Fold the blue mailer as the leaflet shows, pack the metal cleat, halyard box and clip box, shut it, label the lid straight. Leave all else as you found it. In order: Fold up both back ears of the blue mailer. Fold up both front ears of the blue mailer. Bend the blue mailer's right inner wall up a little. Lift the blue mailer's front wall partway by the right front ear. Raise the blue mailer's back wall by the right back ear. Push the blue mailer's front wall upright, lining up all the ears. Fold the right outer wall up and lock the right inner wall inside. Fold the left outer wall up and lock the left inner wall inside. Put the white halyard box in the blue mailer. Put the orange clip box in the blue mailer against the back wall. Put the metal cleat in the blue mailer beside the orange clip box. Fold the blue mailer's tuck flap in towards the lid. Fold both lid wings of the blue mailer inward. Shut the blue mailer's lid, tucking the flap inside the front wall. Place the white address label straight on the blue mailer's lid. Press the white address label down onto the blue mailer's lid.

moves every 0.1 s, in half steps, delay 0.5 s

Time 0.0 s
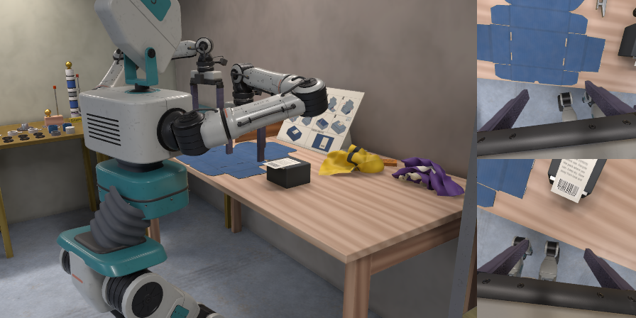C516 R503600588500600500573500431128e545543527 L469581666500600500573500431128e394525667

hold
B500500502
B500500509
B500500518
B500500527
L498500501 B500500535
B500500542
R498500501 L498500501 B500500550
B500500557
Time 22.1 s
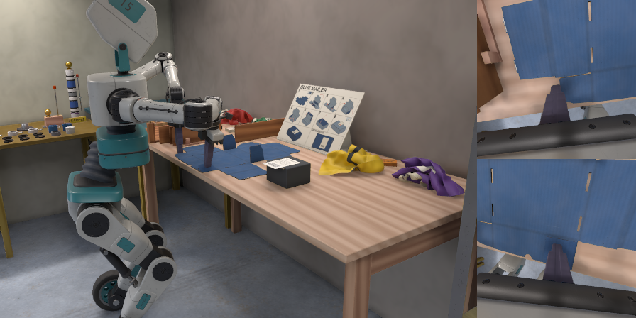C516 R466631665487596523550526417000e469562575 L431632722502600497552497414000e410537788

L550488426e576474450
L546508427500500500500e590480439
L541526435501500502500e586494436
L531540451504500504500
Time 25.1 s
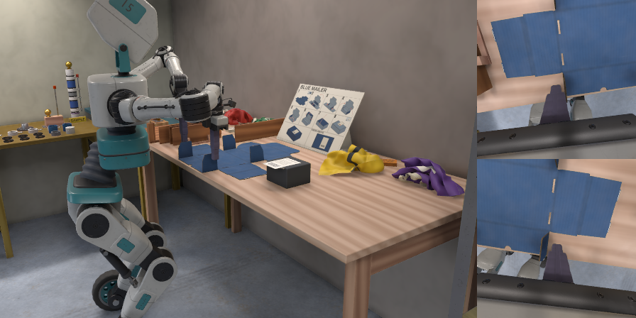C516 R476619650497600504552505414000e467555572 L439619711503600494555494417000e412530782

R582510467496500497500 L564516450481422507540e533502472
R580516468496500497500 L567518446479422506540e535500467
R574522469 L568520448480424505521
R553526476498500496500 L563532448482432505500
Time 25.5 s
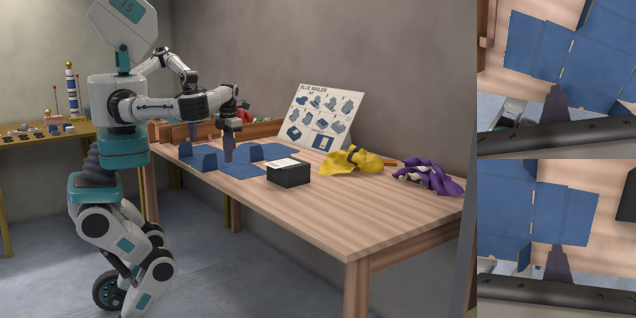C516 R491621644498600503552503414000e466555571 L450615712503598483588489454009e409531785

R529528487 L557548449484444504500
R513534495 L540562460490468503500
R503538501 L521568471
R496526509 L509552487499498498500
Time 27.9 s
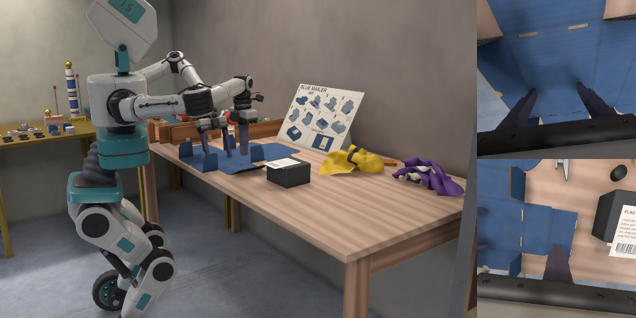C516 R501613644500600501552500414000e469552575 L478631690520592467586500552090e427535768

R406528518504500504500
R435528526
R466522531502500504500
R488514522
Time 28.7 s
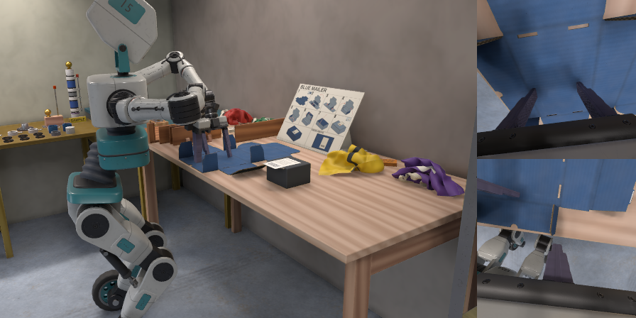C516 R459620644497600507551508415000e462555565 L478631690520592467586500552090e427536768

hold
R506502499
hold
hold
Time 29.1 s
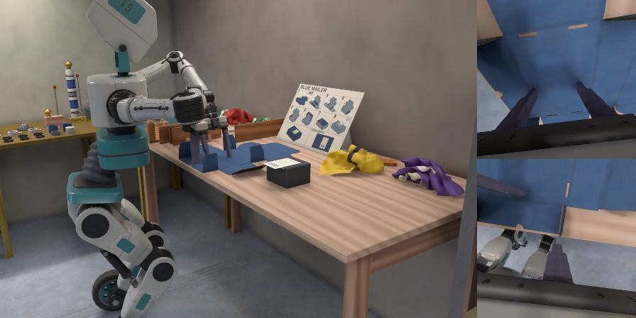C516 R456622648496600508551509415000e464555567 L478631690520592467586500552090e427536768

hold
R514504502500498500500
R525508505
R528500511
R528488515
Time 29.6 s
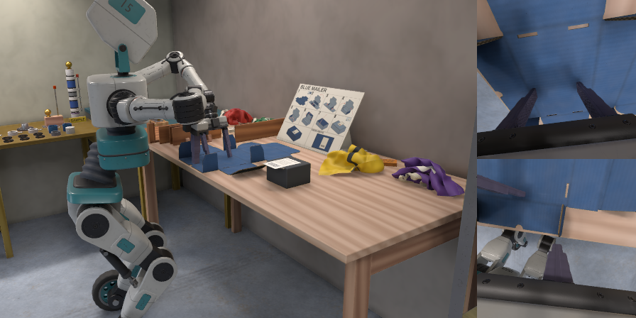C516 R457622648496600508551509415000e463556567 L478631690520592467586500552090e427536768

R531478518
R539472520
R549470527
R557474529
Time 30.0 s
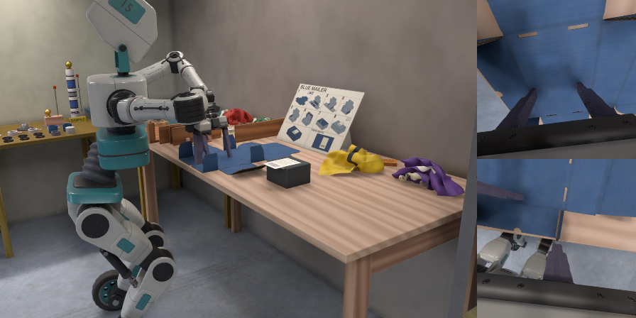C516 R460623648496600508552509415000e464556568 L478631690520592467586500552090e427536768

R561484532e516484528
R561494532
R559506528
R553514525
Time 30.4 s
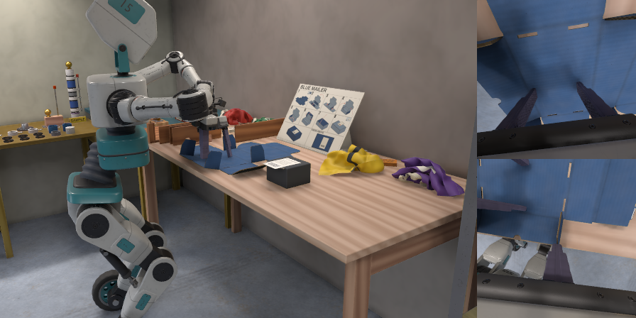C516 R466617652495600507552509415000e466554571 L478631690520592467585500552090e427536768

R544520520
R536518518
R530496516
R534474519
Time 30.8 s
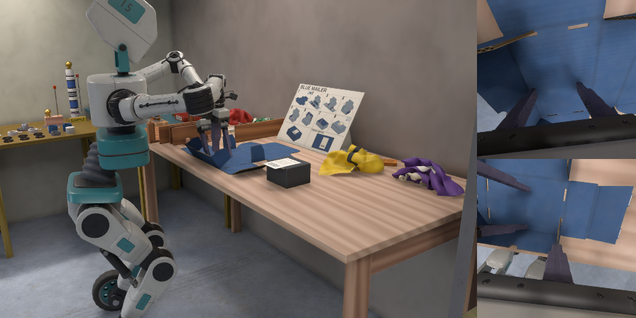C516 R476613658495600507552509415000e470551578 L478631690520592467585500552090e427535768

R557472534
R581482549
R591494557
R594502558e518494585
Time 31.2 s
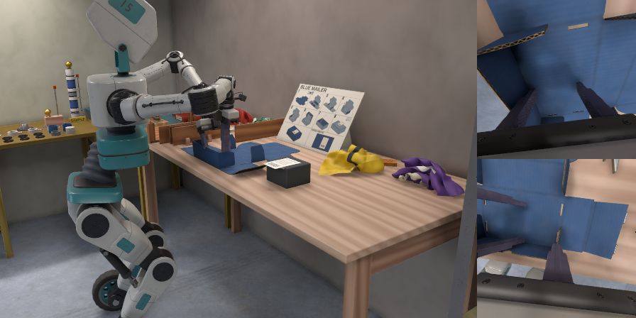C516 R484615662495600508552509415000e473552584 L478631690520592467585500552090e427535768

R596504557
R596504557
R587514552
R577520546
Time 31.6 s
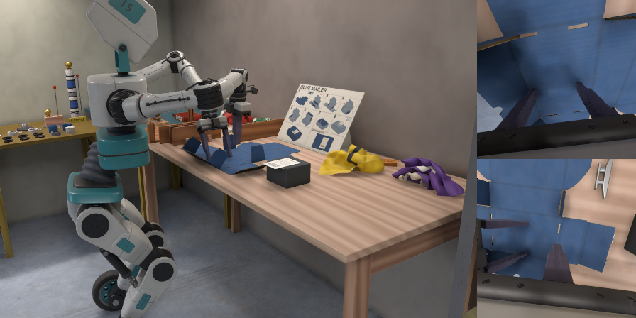C516 R496610669495600508552509415000e476550593 L478631690520592467585500552090e427535768

R563528536
R543538523
R526540512
R513524504
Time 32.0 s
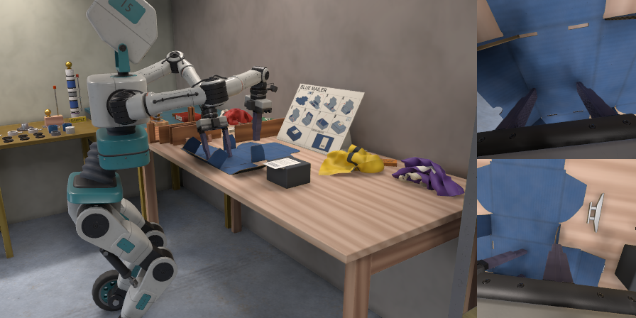C516 R518610683495600508552509415000e480550614 L478631690520592467585500552090e427535768

hold
hold
hold
R497522504500498500500
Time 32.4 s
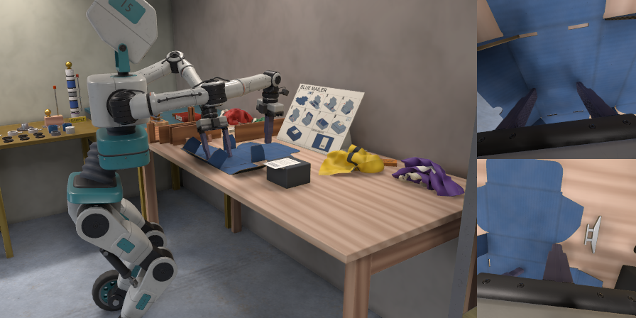C516 R529615690495600508552509415000e478554633 L478631690520592467585500552090e427535768

R491540505
R488534499501498502500
R488514495
R489498492500500500500
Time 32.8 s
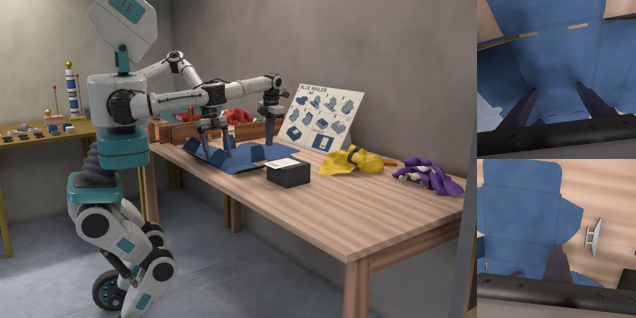C516 R530617690496600508552509415000e478555635 L478631690520592467585500552090e427535768

R488488490501500497500
R479478486504500496500
R470472480505500493500
R460472469504500494500
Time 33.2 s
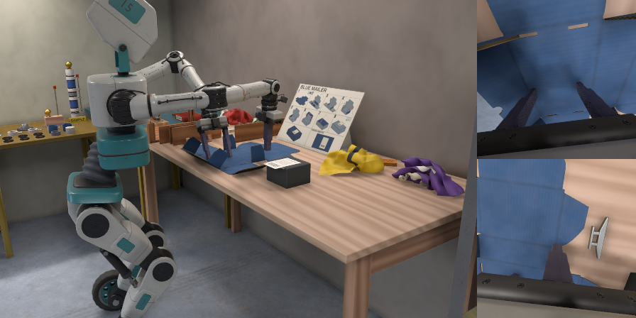C516 R528623691496600508553509416000e479558632 L478631690520592467585500552090e427535768

R452478464504498496500
R445494458503498496500
R445506458503500496500
R448516459503500496500
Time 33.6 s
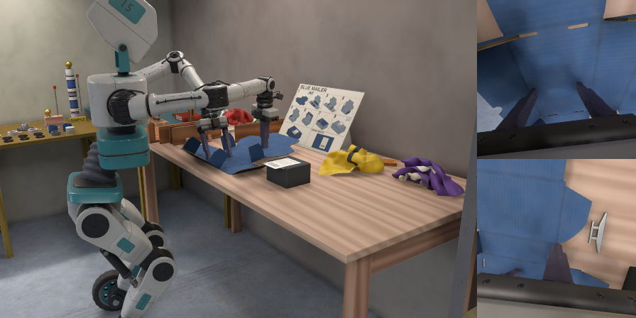C516 R524619689500599510554509416000e480556623 L478631690520592467585500552090e427535768

R454526463503500496500e485500440 L496528500504500503460
R462532470503500496500e486504451 L489510505506500504460
R472534476501500497500 L479484513507500505460
R486538485 L467444523513500507462
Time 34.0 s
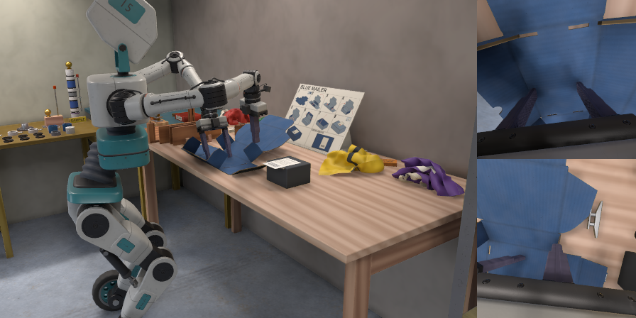C516 R516612683507599515555509417000e479552605 L478631690520592467585500552090e427536768

R497538495 L461408529515500508500
R504534500 L448408535516498510500
L436422541518498513500
L418448546521500514500
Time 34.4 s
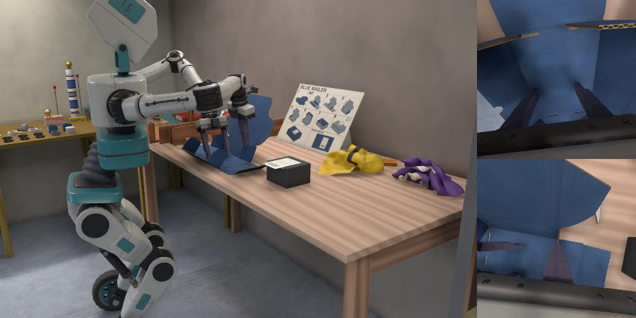C516 R505613675513597519555509417000e476551591 L476631691518593469585500552071e427535767

L408474549521500514500e454456510
L428502543514500511500
L459522534508500507500
L493528526
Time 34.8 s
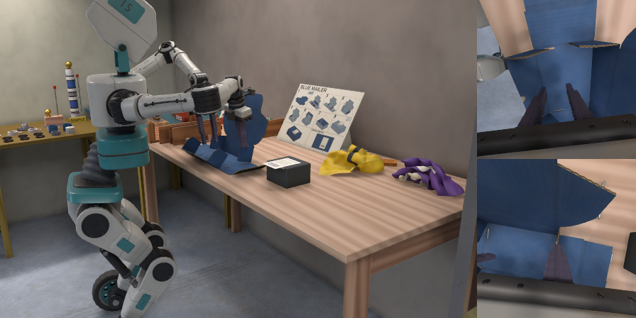C516 R503614674513597519555509417000e475552589 L466613697513597480585499553044e420524770

L516520519
L526510516
L529506517
L532508520
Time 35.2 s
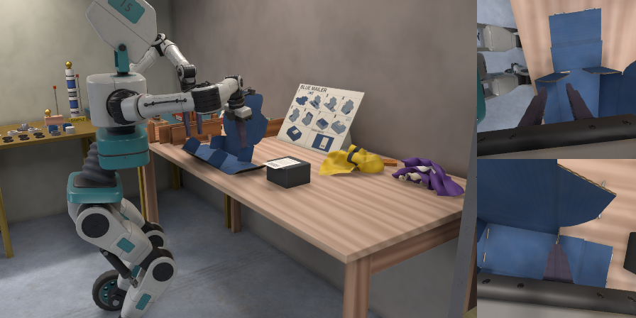C516 R503614674513597519555509417000e475552589 L449609707506599492584499554044e410516772

L536510522
L539516525
L542518526
L539522525
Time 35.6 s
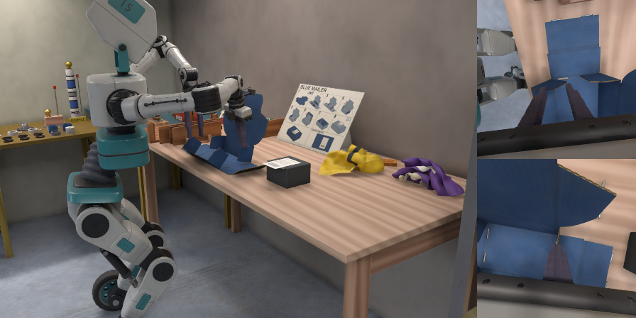C516 R503614674513597519555509417000e475552589 L452612710505600492584500554044e411518775

L536526522
L518526513
R507530501 L504528503e505500493
R508514494
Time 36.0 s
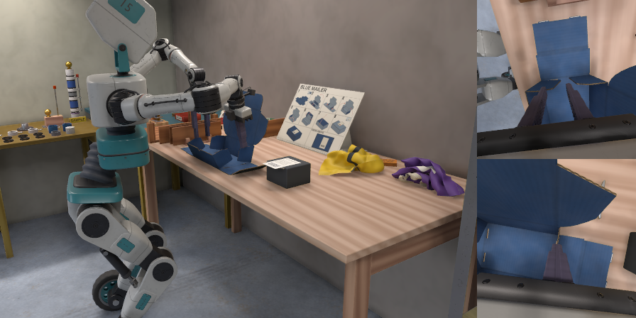C516 R503614674513597519555509417000e475552589 L459613715505600492584500554044e412521776

R512498478
R524490441494500505500
R535488410488500508500
R542502393483502511500
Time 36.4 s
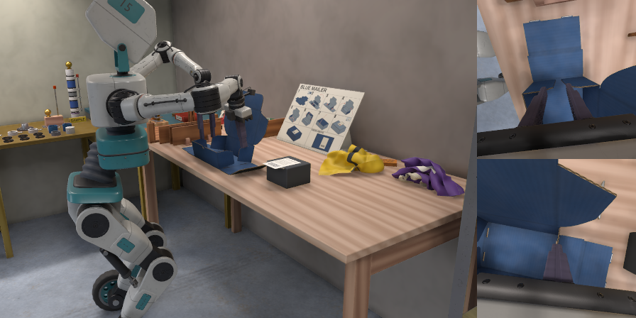C516 R504614674514597519555509417000e475552589 L464615718505600492584500554043e414524777

R545516390482502513500
R545526390482500513500e489502479
R541530399483500511500
R531534433489500505500
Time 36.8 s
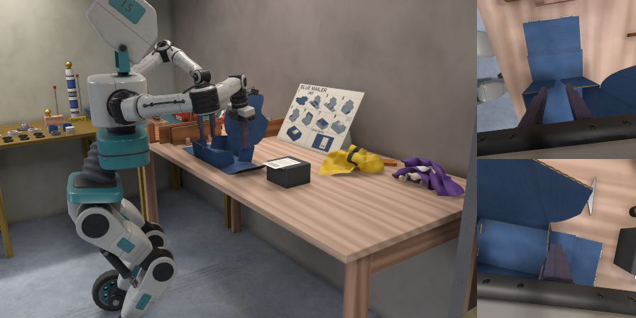C516 R507613665511598516555508417000e474552585 L464615718505600492584500554043e413523776

R517540467
R510526488
hold
R502502504498500501500
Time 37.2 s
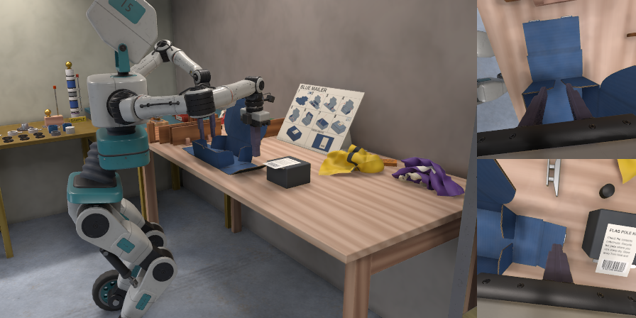C516 R516616641502600504554502416000e471553579 L464615718506600492584499554043e413523776

R501502502
hold
R501498502500504500500
R496480511501520502500
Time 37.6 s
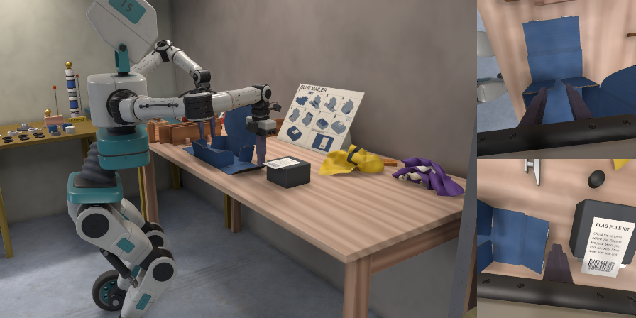C516 R519622634500600501554501416000e470555577 L464615718506600493584499554043e413523776

R490458521502538504540
R479446538501562506540
R468444552502580508540
R461460565501586511540e510476529
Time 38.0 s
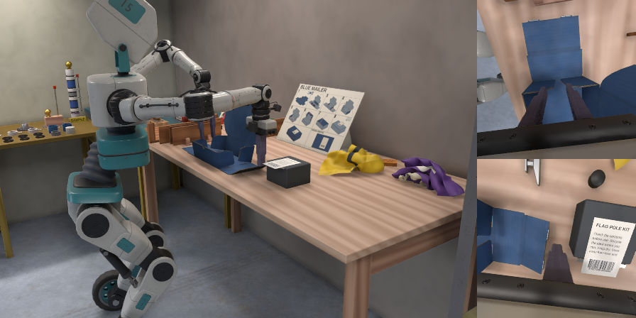C516 R519622634500600500554500416000e470555577 L464615718506600492584499554043e413523776

R455480570501588511540e509480527
R451496576503590510540e508484525
R449500577502590508540
R452500578502590508525
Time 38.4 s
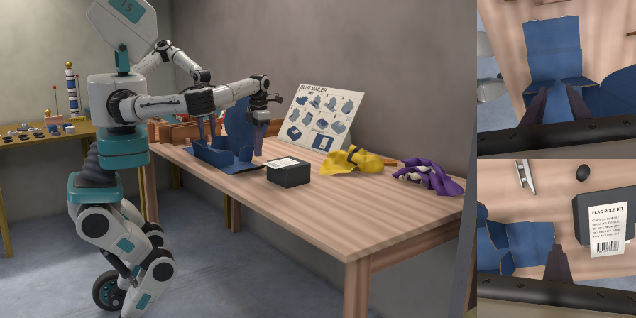C516 R515612640497600502520502402000e471552579 L464615718506600492584499554043e413523776

R455504574505586509500
R468526552504560507500
R485544528503532505500
R496542511502514504500
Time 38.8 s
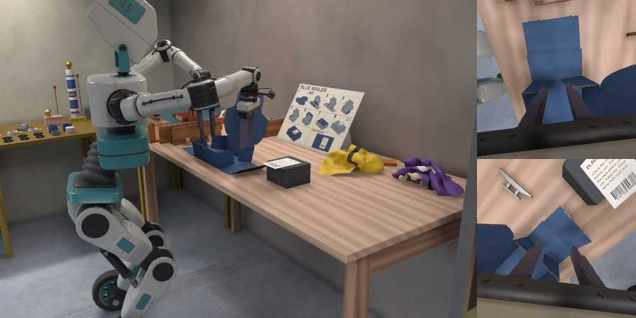C516 R505607655494600506455503411076e473547585 L464615718506600492584499554043e413523776

R501530502501504502491 L496524502
R499520498500500500500 L496506502
R496524496498500501472 L497490504501502502505
R496528496 L504490503501504502500
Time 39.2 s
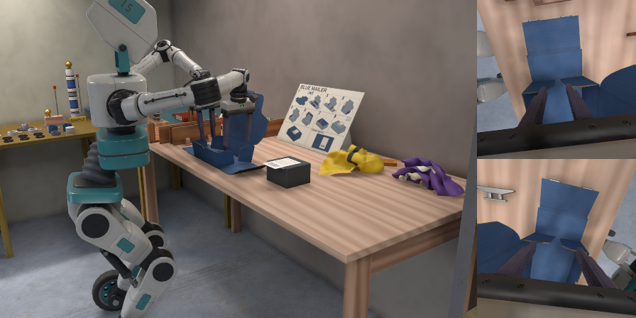C516 R496609668494599511418501443090e475546590 L464615718506600492584499554043e413523776

R496532496 L506496504500506500500
R500526496 L505508502
L503516501
L502524499
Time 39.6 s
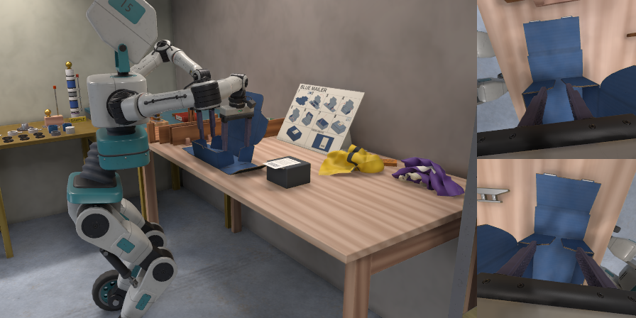C516 R495614669495599513414502449090e475549589 L463614718505600493584500554044e413523776

R502516495497498504500 L502526499
R508498485496490502500 L500522500
R519482470497478499460
R530480453498452496460
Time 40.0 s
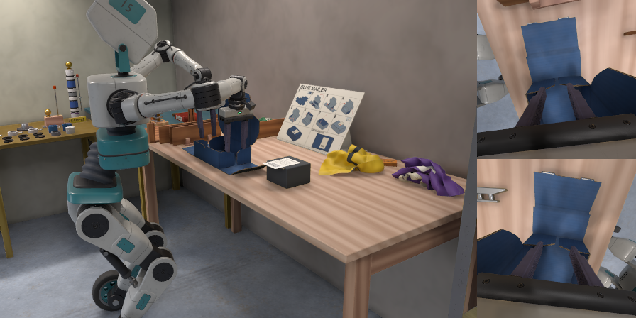C516 R495616669494599513414502449062e475549589 L464614719505600493586500551049e413523776

R539492440498426492460e491498478
R544502435498414492500
R545504435496412493460
R544508437495412491468
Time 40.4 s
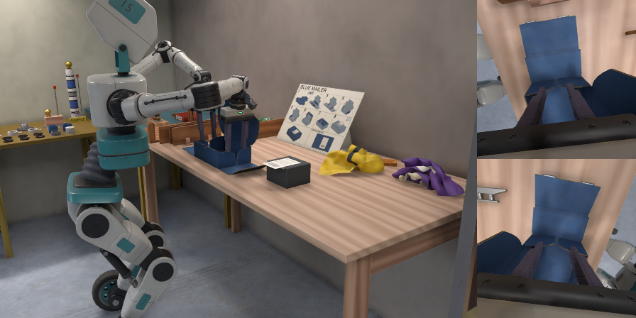C516 R495615667493599512417501445062e475549589 L464616718506600493586499551048e414524776

R544510437497412490500
R544518435497412490500
R544526437496416493500
R536536448496432493500e490510480
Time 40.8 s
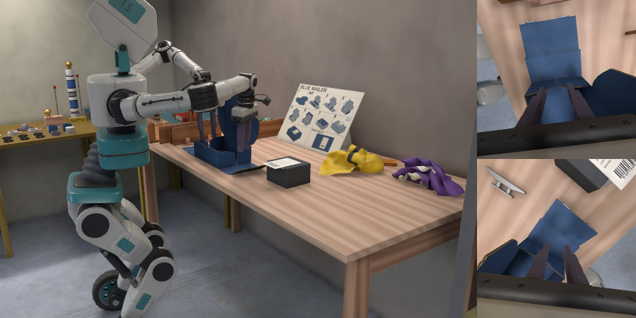C516 R504613654493600507458503409022e473549584 L464616718506600493586499551048e414524776

R527540464497450495500
R513526482498472496500
hold
hold
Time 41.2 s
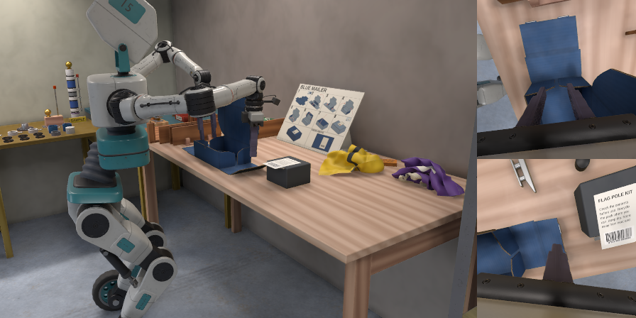C516 R513616640497600502523502403000e471552579 L464616718506600493586499551048e414524776

hold
hold
R503502501
R502518504
